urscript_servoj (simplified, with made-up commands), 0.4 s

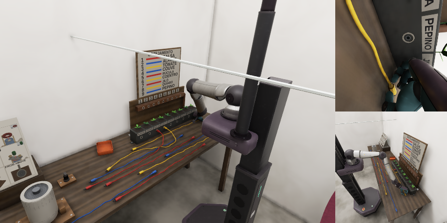R joints 13 98 -39 64 2 -22 -3, 570 -426 2, -6 -64 -77, 100 -9 0, 11, tips 17 28 106, 17 65 108, 6 44 75, -10 40 66, -21 39 60. Torso joints 830. Base. Camera -372 907 834, 65 -63 -43, -69 -72 3
servoj([0.2210, 1.7102, -0.6796, 1.1251, 0.0302, -0.3871, -0.0545])
rq_move(226)
set_thumb([0.017, 0.028, 0.106])
set_index([0.017, 0.065, 0.108])
set_middle([0.006, 0.044, 0.075])
set_ring([-0.010, 0.040, 0.066])
set_little([-0.021, 0.039, 0.060])
set_torso([0.830])
set_base([0.000, 0.000, 0.0000])

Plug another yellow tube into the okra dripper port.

servoj([0.2181, 1.7147, -0.6829, 1.1236, 0.0373, -0.3885, -0.0557])
rq_move(245)
set_thumb([0.017, 0.033, 0.106])
set_index([0.018, 0.060, 0.108])
set_base([0.000, 0.000, 0.0002])
